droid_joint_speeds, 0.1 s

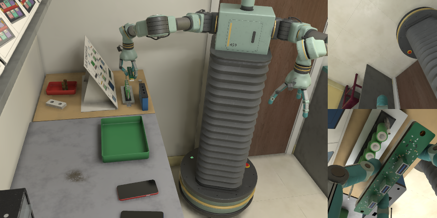R joints 103 25 104 116 66 80 -94, 180 -588 129, 0 0 -100, -36 93 0, 59, tips 0 -11 146, 44 26 147, -44 26 146. L joints 97 36 -86 91 -126 122 -76, 534 198 258, 0 0 -100, 0 -100 0, 142, tips 0 82 147, 71 -41 147, -71 -41 147. Torso joints 485. Base. Camera 1713 -145 929, -83 -13 -54, -18 98 3

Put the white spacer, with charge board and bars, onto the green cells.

[-0.11, 0.00, 0.09, -0.12, 0.07, 0.00, 0.10, 0.69, 0.000, 0.000, 0.000, 0.000, 0.000, 0.000, 0.000, 0.000, 0.000, 0.00, 0.00, 0.00, 0.01, 0.00, 0.00, 0.01, 0.00, 0.000, 0.000, 0.000, 0.000, 0.000, 0.000, 0.000, 0.000, 0.000, 0.000, 0.000, 0.000, 0.00]
